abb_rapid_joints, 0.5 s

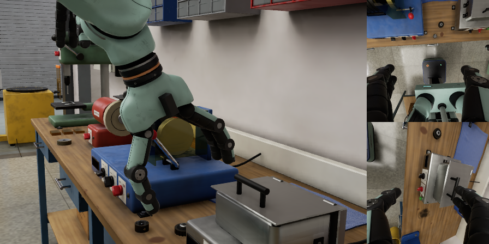R joints -7 13 -3 113 -44 39 10, 616 -260 232, 42 2 -90, 90 9 43, 128, tips 0 -76 176, 15 74 178, -15 74 178. L joints -32 20 -4 72 -57 119 78, 521 108 454, 0 0 -100, 0 -100 0, 152, tips 0 92 177, 15 -91 178, -15 -91 178. Torso joints 524. Camera 326 -810 433, 45 88 -18, 89 -45 1
T_ROB_R: MoveAbsJ [-6.5,13.4,-2.8,112.9,-44.2,38.7,9.7], vmax, fine, tool0;
T_ROB_R: g_MoveTo 128.1;
T_ROB_R: Set_thumb [0.0,-76.2,176.4];
T_ROB_R: Set_index [15.2,74.4,178.1];
T_ROB_R: Set_middle [-15.2,74.3,178.1];
T_ROB_L: MoveAbsJ [-32.3,20.4,-3.6,72.5,-57.0,119.5,77.6], vmax, fine, tool0;
T_ROB_L: g_MoveTo 152.3;
T_ROB_L: Set_thumb [0.0,92.1,176.5];
T_ROB_L: Set_index [15.2,-90.7,178.0];
T_ROB_L: Set_middle [-15.2,-90.7,178.0];
Set_torso [523.9];

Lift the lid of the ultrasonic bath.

T_ROB_R: MoveAbsJ [-9.8,15.3,-5.6,114.0,-48.9,35.1,23.0], vmax, fine, tool0;
T_ROB_R: g_MoveTo 128.2;
T_ROB_R: Set_thumb [0.0,-76.0,176.1];
T_ROB_R: Set_index [15.2,74.2,177.3];
T_ROB_R: Set_middle [-15.2,74.2,177.3];
